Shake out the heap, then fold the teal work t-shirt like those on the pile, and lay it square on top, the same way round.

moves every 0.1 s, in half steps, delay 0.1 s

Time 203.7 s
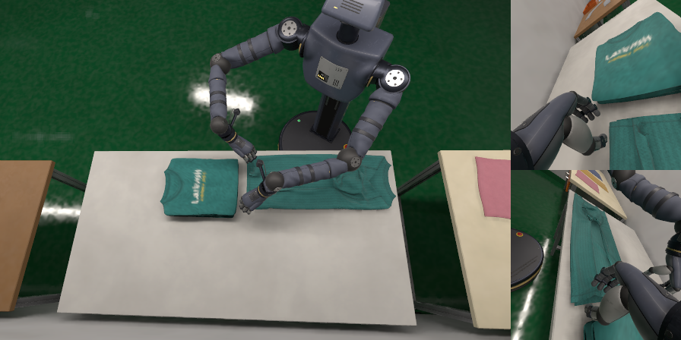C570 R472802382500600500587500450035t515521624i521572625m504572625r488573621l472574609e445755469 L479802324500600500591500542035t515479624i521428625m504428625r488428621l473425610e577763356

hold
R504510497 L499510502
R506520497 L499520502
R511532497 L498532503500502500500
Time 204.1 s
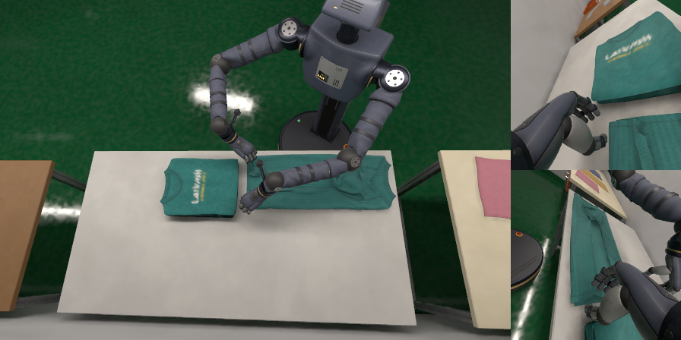C570 R473805381500600500586500450035t515521624i521572625m504572625r488573621l472574609e445756469 L478805324500600500591500542035t515479624i521428625m504428625r488428621l473425610e577764357

R514540496 L498540503
R514544496 L499544506
R512542495 L499542506498500499500
R511536497 L500534504
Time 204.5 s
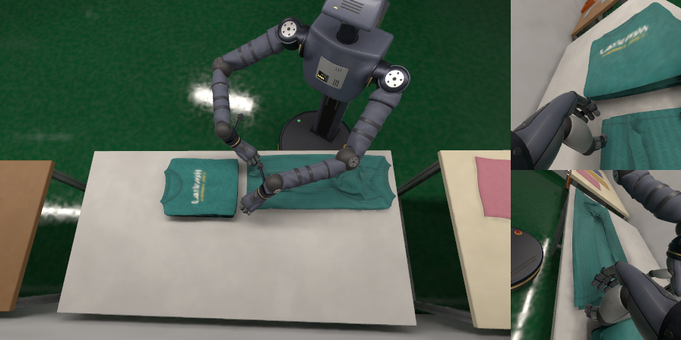C570 R476814380500600500587500450035t515521624i521572625m504572625r488573621l472574609e447760468 L478814325500600500591500542035t515479624i521428625m504428625r488428621l473425610e576768359

R508524498 L499524502e499502502
R505512498 L500514500
hold
L502500501
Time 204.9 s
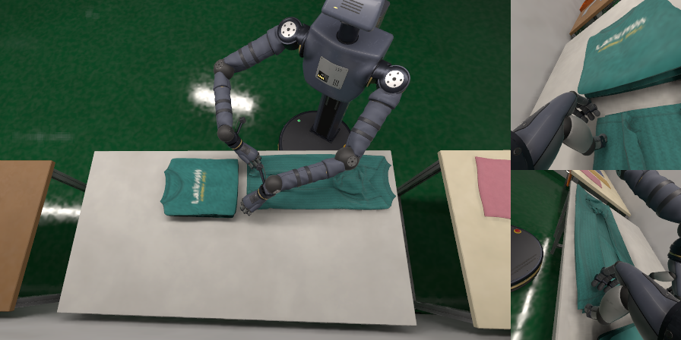C570 R477817380500600500586500450035t515521624i521572625m504572625r488573621l472574609e448761467 L478817325500600500591500542035t515479624i521428625m504428625r488428621l473425610e576768359

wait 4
R500498500
hold
hold
hold
R499502502 L500502500
R499506502 L500506500
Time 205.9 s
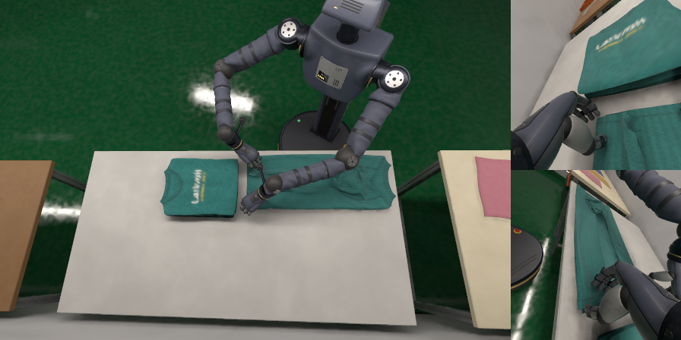C570 R477816380500600500586500450035t515521624i521572625m504572625r488573621l472574609e448761467 L478817325500600500591500542035t515479624i521428625m504428625r488428621l473425610e576768359

R502510501 L500510500
R502512501 L500512500
R500512500 L502512501
R500512500 L502510501
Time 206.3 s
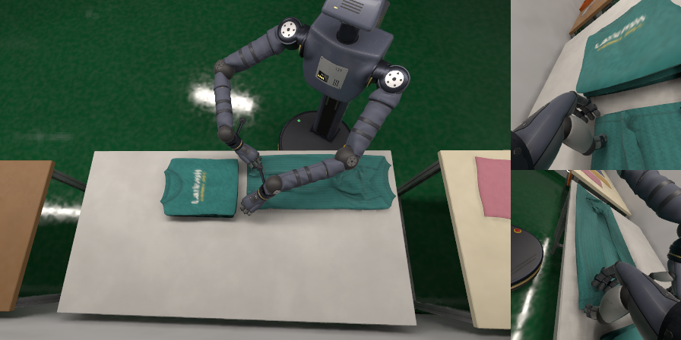C570 R477819380500600500587500450035t515521624i521572625m504572625r488573621l472574609e448762467 L478819325500600500591500542035t515479624i521428625m504428625r488428621l473425610e576769360

R500512500 L500510500
R500512500 L500510500502500501500
R500512500 L500510500
R502512501i500501500 L500512500
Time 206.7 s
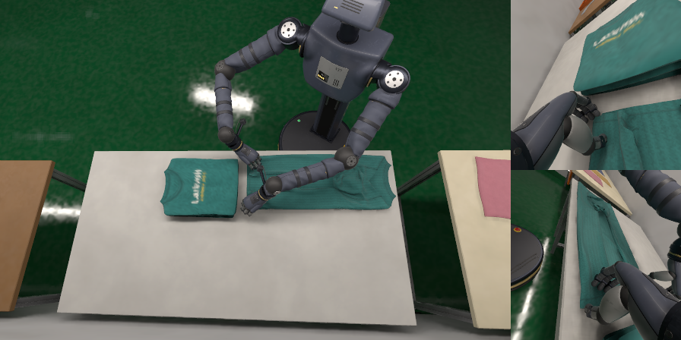C570 R477821380500600500586500450035t515521624i521571625m504572625r488573621l472574609e449763467 L478821325500600500591500542035t515479624i521428625m504428625r488428621l473425610e576769361

R500500500 L500500500
Rm500501500 Lt500500501
Rm500502500
R500500500500500500500m500501501
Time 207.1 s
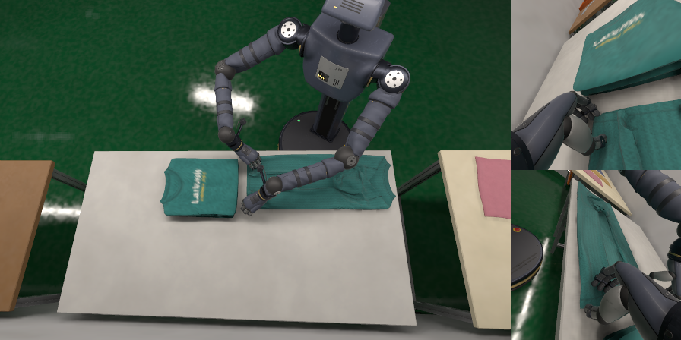C570 R477821380500600500586500450035t515521624i521572625m504572625r488573621l472574609e449763467 L478821326500600500591500542036t515479625i521428625m504428625r488428621l473425610e576769361

Ri499501500m500501501
hold
R500502500
R500504500 L500504500t501500500
Ri500501501
Lt501500499
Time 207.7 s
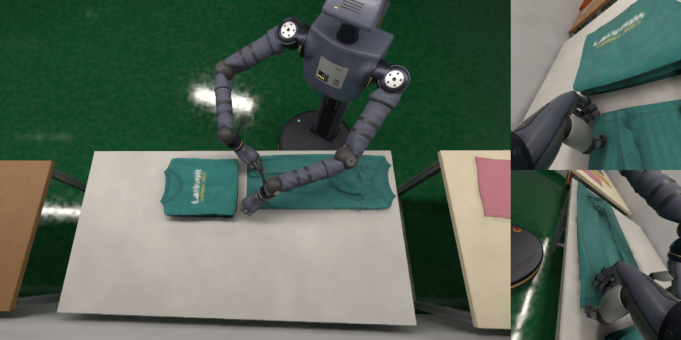C570 R477821380500600500586500450036t515522624i520572625m504572625r488573621l472574609e449764467 L478821326500600500591500542035t515478625i521428625m504428625r488428621l473425610e576769361

R500504500 L500506500
R500506500i501501500
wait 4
Rt500505500i500495500m500496500r500495500l500494500 Lt500497501i500505500m500504501r500505500l500504500
hold
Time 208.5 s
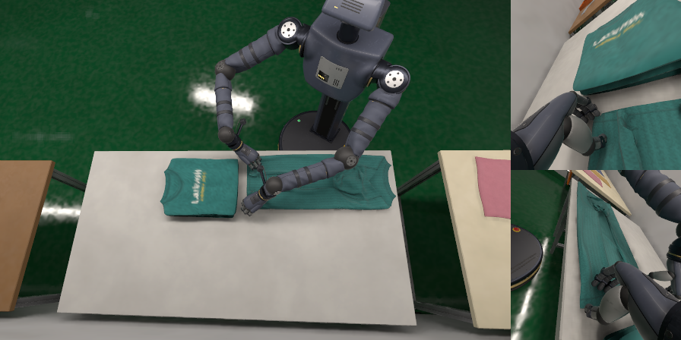C570 R477821380500600499586499450034t515522624i521571626m504571625r488572621l472573609e449764467 L478821326500600500591500542034t515478624i521429625m504429625r488429622l473426610e576770361

R500506500i500494500m500495500r500495500l500495500 L500506500t500496500i500505500m500505500r500505500
Rt500504500i500494500m500495500r500495500l500495500 Lt500494500i500505500m500506500r500505500l500505500
Ri500494500m500495500r500495500l500495500 Li500505500m500506500r500505500
Rt500504500i500494500m500495500r500495500l500495500 Lt501495500i500505500m500505500r500505500l500505500
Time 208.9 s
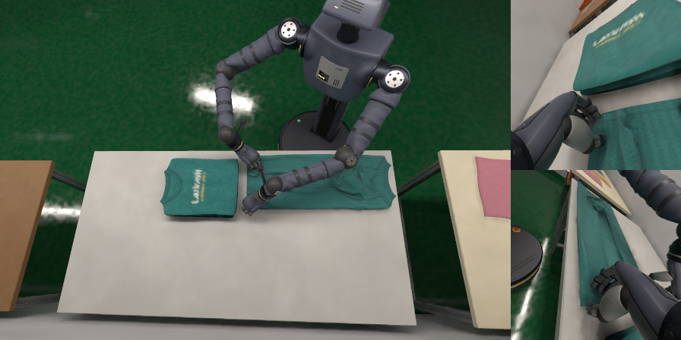C570 R477821380500600499586499450022t515528624i521565626m504565625r488565622l472566609e449764467 L478821326500600500591500542023t514475625i521436626m504436626r488436622l472432610e576770361

Rt500504500i500493499m500495500r500495500l500495500 Lt501494500i500505500m500506500r500505500l500506500
Rt500504500i500493499m500495500r500495500l500495500 Lt501494500i500506500m500506500r500505500l500506500
R497508501t500504500i500494500m500495500r500495500l500495500 Lt500493500i500506500m500506500r500505500l500506500
Rt500505500i500495500m500495500r500495500l500495500 Lt500493500i500506500m500506500r500505500l500506499
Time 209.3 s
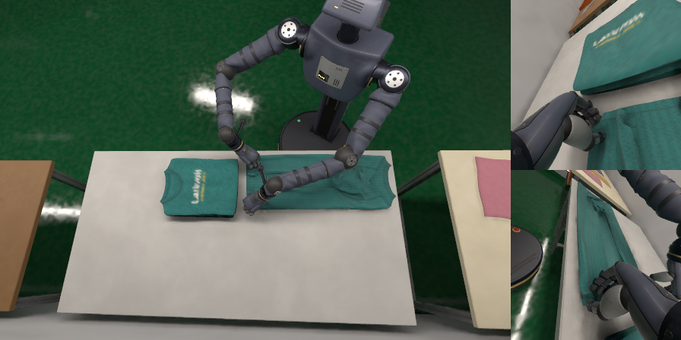C570 R477821380500600499586499450013t515531624i521559625m504560625r488559622l472560609e449764467 L478821326500600500591500542014t515471625i521441626m504443626r488441622l472438610e576770361

Rt500505500i500494500m500495500r500495500l501495500 Lt500492499i500506499m500506499r500505500l500506499
Rt500505500i500493499m500495500r500495500l501495500 Lt500491499i500507499m500506499r500505500l500506500
Rt500506500i500492499m500495500r500495500l500495500 Lt500491499i500506499m500506499r500505500l500505500
R497506501t500506500i500498499m500495500r500495500l500495500 Lt500497499i500505499m500505500r500505500l500505500
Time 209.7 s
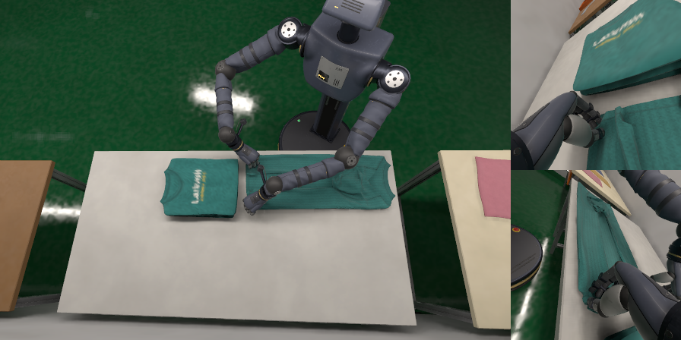C570 R477821380500600499586499450004t515536625i521555626m504554625r488553622l473554609e449764467 L478821326500600500591500542002t515466625i521448626m504449626r488448622l472446609e576770361

Rt500507500i500499499m500495500r500495500l500496500 L499508497t501494498m500501499r500505500l501504500
Rt500508499m500494500 Lt502478492i499510496m500505497
R497506501t500509499 Lt504464484i498516492m501509494
Rt502515495i499491497m500497498 Lt506458478i497521490m501512494l500501500
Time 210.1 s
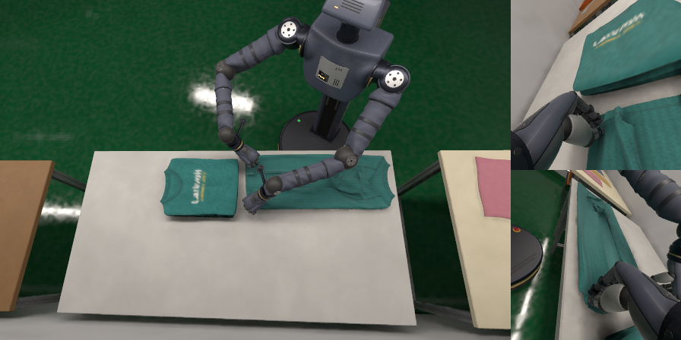C570 R477821380500600499586500450000t514539626i521551626m504549626r487548622l472549609e449764467 L478821326500600500591500542000t514465625i522450625m504450626r487453622l473450609e576770361

Rt504529487i498483493m501493495
Rt506541478i497478488m501488493 Lt506459478
Rt507540478i497478488 Lm499512493
Li497521489
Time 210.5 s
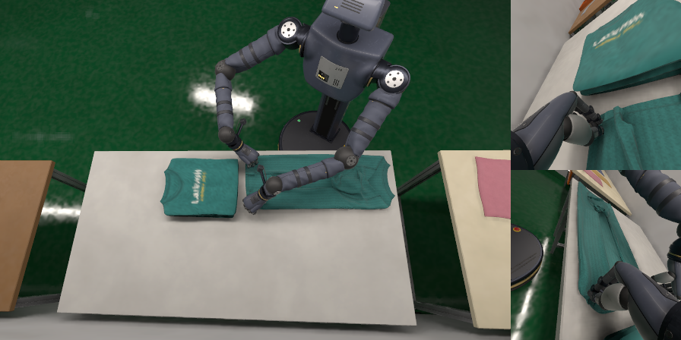C570 R477821380500600499586500450000t514548624i522549625m505548625r488547622l472549609e449764467 L478821326500600500591500542000t515463625i522450626m506449626r488453622l472451609e576770361

hold
hold
R498502499 L500502500i497521489
hold
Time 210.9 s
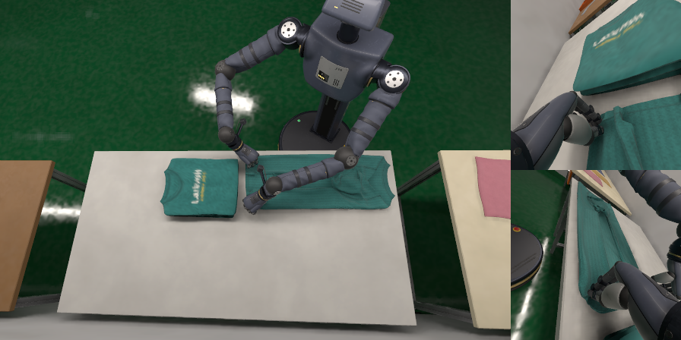C570 R477821380500600500586500450000t514549623i522549625m505548625r488547622l472549609e449764467 L478821326500600500591500542000t515462625i522449626m506448626r488453622l472451609e576770361

hold
R500502500
hold
R500496500 L501498498
R504488500 L504488497
R509474500 L508474498
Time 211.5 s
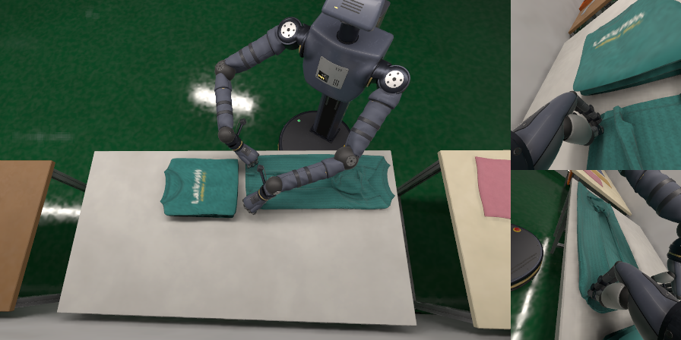C570 R477820380500600500586500450000t514549624i522549625m505548626r488547622l472549609e448763467 L478820326500600500591500542000t515462625i522449626m506448626r488453622l472451609e576769360

R512462502i496477488 L513460498
R516456504 L515454497
R519456504 L517454498
R521458500 L522458498
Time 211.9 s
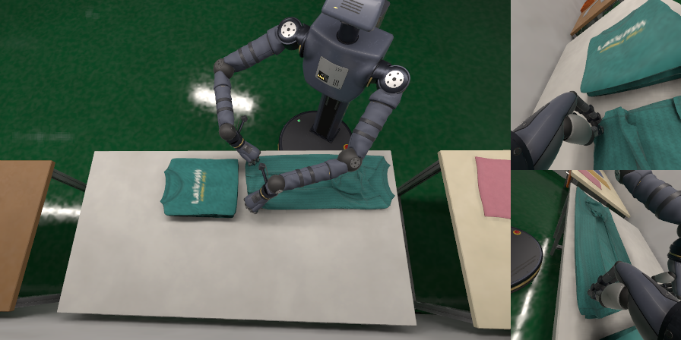C570 R481811381500600500586500450000t514549623i522550626m505548626r488547622l472549609e447760468 L481811325500600500591500542000t515462625i522449626m506448626r488453622l472451609e580768357

R523460499t501495501i499501500m499502500r500504500l500504500 L525460500
R528460500 L528462500
R531462499r500503500 L531462499
R531468499t501505497i499494498m499499499 L528466500
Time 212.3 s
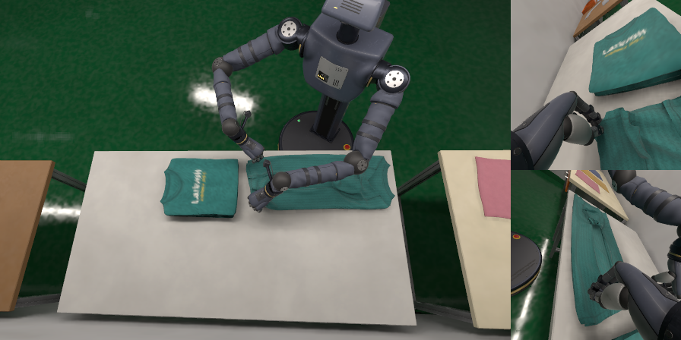C570 R486802381500600500586500450000t514545624i522553626m504550625r488551622l472553609e446758467 L487802325500600500591500542000t515462625i522449626m506448626r488453622l472451609e587767353

R523476499 L522474501
R514484499t501501499i500497499m499501500 L515486502
Rt501499500
hold
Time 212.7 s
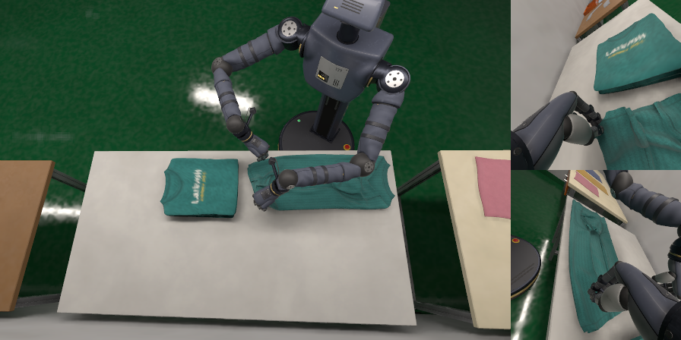C570 R490798381500600500586500450000t514545623i522552626m503549625r488551622l472553609e446756465 L491799325500600500591500542000t515462625i522449626m506448626r488453622l472451609e590766352

Rt500501499i500498499 L500500500
hold
hold
hold
R494504494500498500500t500500499i500499500
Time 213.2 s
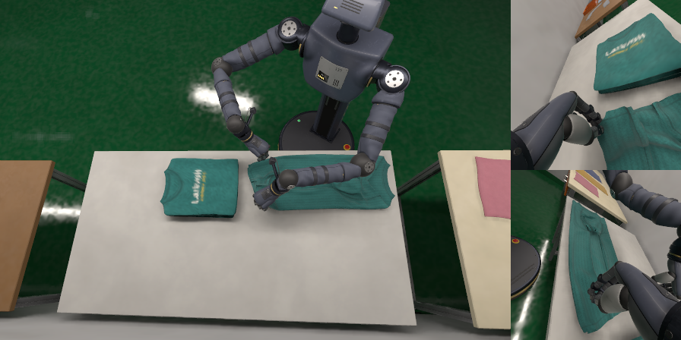C570 R490798381500600500586500450000t514545623i523551626m503550625r488551622l472553609e446757465 L491799325500600500591500542000t515462625i522449626m506448626r488453622l472451609e590766352

R488508489500496500500t500493501i500505501m499507502r500506501l499506501
R482514483500494500500t500481502i500517502m498518503r500511500l499513501e504500484
R477518480500492500500t500474501i501520500m499524501r500521501l500521500e506498478
R476520477500490500500t500479500i500519500m501518500r500516500l501517499
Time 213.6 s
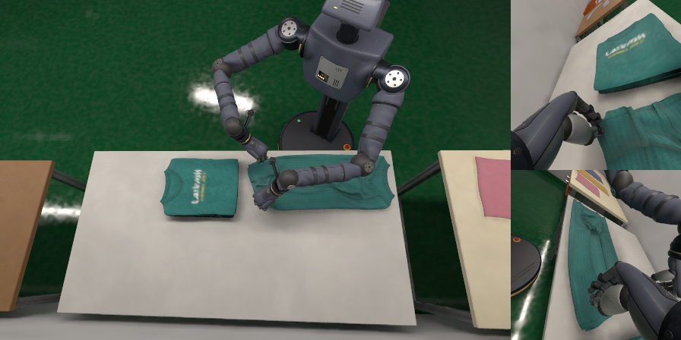C570 R486801377500600500589500454023t514528624i523566627m502566627r487563622l471566610e447757462 L491799325500600500591500542000t515462625i522449626m506448626r488453622l472451609e590766352

R478522478500490500500i499511499m502510499r500509499l501511499
R480524482499490502500t501496500r500506499l501505499
R483526486499492502500i499501499m501501499
R486528488500494500500l500501500
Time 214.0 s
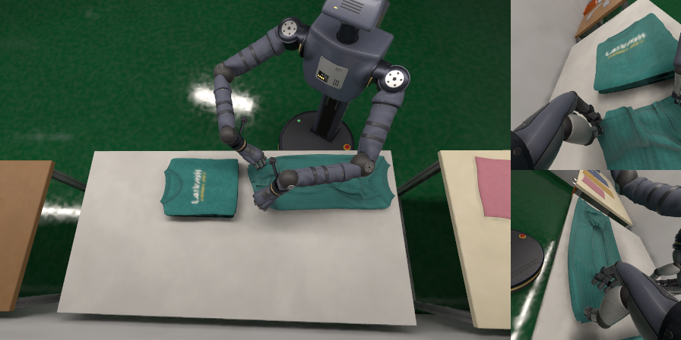C570 R482806373500600500591500460044t514517624i522576626m503576626r487574622l473577609e450759457 L491799325500600500591500542000t515462625i522449626m506448626r488453622l472451609e590766352

R489530491500496500500t500501500
R492532493t500501501i499499500
R492534493
R496528495
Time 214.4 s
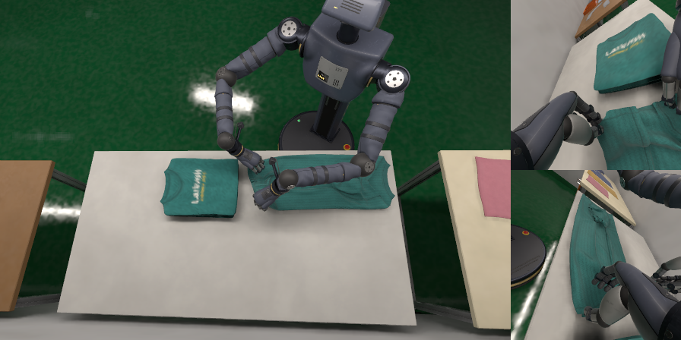C570 R479813371500600500592500462043t515518624i521576626m504576626r487576622l472578609e452761455 L491799325500600500591500542000t515462625i522449626m506448626r488453622l472451609e590766352

R497520498
R498512499
R500504500
hold
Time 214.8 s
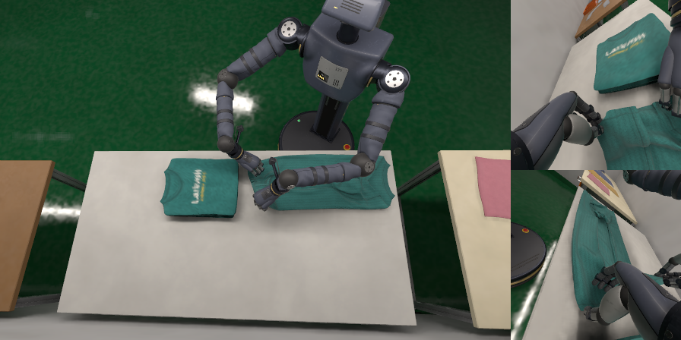C570 R479817371500600500592500462043t515518625i521575626m504576626r487576622l472578609e452763455 L491799325500600500591500542000t515462625i522449626m506448626r488453622l472451609e590766352

hold
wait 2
R500500500500498500500
R500506500
R500510500
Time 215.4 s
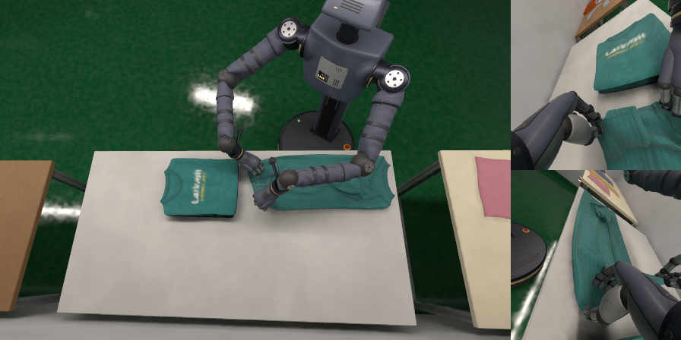C570 R479817371500600500593500462043t515518625i521575626m504576626r487576622l472578609e453763455 L491799325500600500591500542000t515462625i522449626m506448626r488453622l472451609e590766352

R500512500
R500510500
R500510500
R500512500
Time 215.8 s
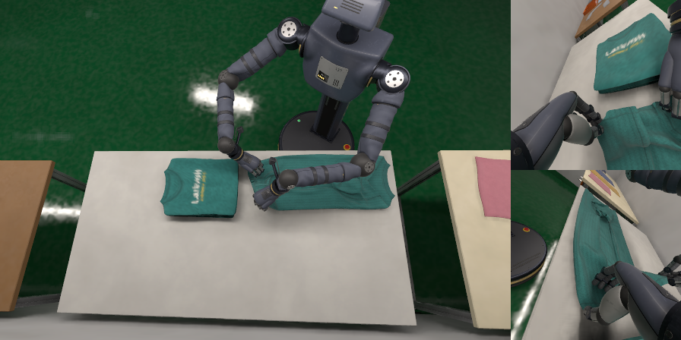C570 R479819371500600500593500462043t515518625i521575626m504576626r487576622l472578609e453764455 L491799325500600500591500542000t515462625i522449626m506448626r488453622l472451609e590766352

R500512500
R502512501
R500512500
R500500500i500501500
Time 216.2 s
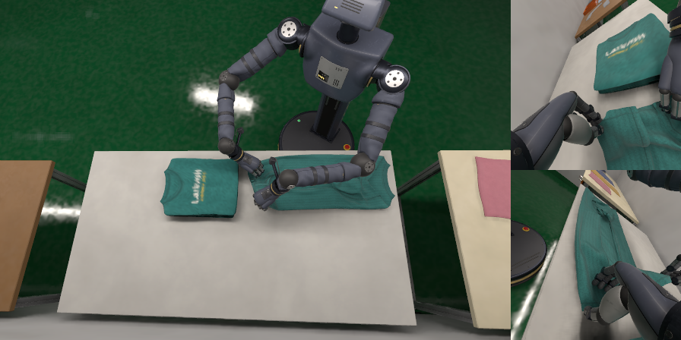C570 R479821371501600499593499463042t515518625i521574625m504575625r487576622l472578609e454765454 L491798325500600500591500542000t515462625i522449626m506448626r488453622l472451609e590766352

hold
hold
Ri500501500
hold
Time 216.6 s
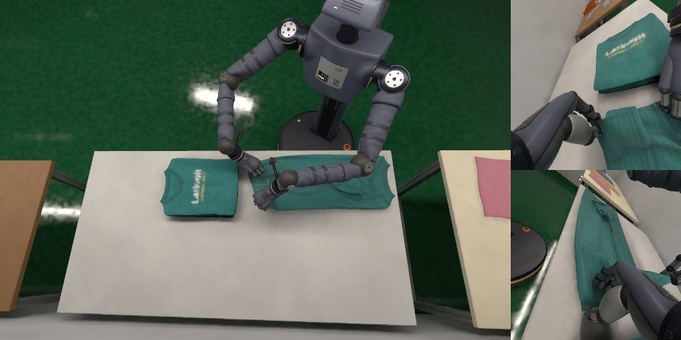C570 R479821371500600500593500462042t515518625i521575625m504575625r487576622l472578609e453765454 L491799325500600500591500542000t515462625i522449626m506448626r488453622l472451609e590766352

hold
Ri500501500
hold
Rt500506500i500496500m500495500r500495500l500495500
Ri500495500
R500504500t500506500i500495500m500495500r500495500l500495500
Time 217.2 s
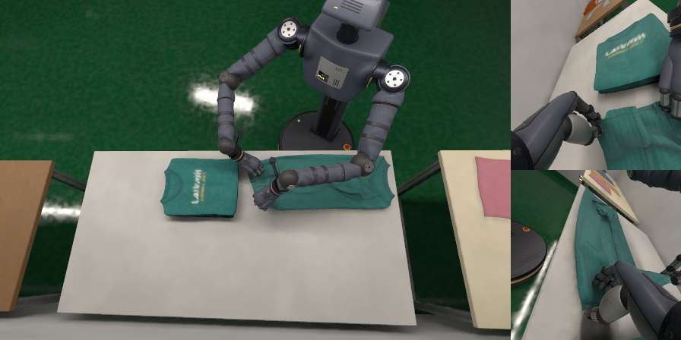C570 R479821371500600500593500462035t515522625i521572625m504572625r487572622l472574609e453765454 L491799325500600500591500542000t515462625i522449626m506448626r488453622l472451609e590766352

Rt500506499i500495500m500495500r500495500l500495500
R499504502t500506499i500495500m500495500r500495500l500495500
Rt500505500i500495500m500495500r500495500l500495500
Ri500495500m500495500r500495500l500495500
